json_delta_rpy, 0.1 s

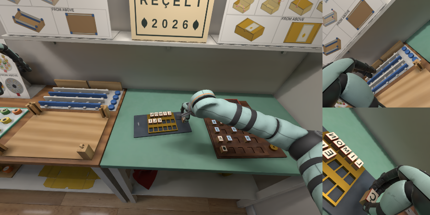R 578 -181 59, -1 0 -100, 100 -2 -1, 19, tips 13 24 104, 19 56 105, 5 55 105. L 523 303 328, 0 1 -100, -100 0 0, 81, tips 13 10 103, 18 -89 104, 3 -90 105. Base. Camera 208 -11 508, 70 -11 -70, -13 -99 3

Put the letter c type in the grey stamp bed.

{"right": {"position": {"x": 5.7, "y": 19.9, "z": -0.5}, "grip": 0.06}, "left": {"position": {"x": -0.1, "y": 0.3, "z": -0.1}}}
